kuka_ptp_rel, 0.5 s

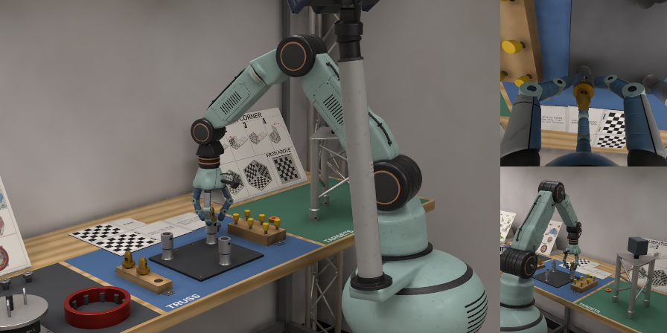R joints -10 26 100 -3 46 -52, 483 83 81, 0 -1 -100, 45 89 -1, 39, tips 0 -28 146, 24 14 146, -24 14 146. Torso joints 270. Base. Camera -768 1410 698, 62 -74 -25, -77 -64 -1

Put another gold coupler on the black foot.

PTP_REL {A1 -0.12, A2 -1.27, A3 -0.53, A4 0.05, A5 1.81, A6 -0.23}
GRIP(48.3)
SET_index({index_x 0.4, index_y 0.6, index_z 1.0})
